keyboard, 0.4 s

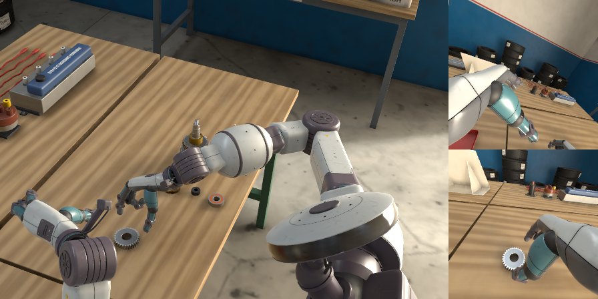R -172 1216 1180, -24 92 -32, -81 -1 59, 56, tips 22 6 153, 21 110 154, 9 55 93. L -285 898 892, 3 53 85, 98 15 -13, 119, tips 21 13 152, 30 -130 154, 6 -130 154. Camera 1293, 5 62 78, 100 -7 0

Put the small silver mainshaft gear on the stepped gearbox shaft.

R> a1 f3 x1
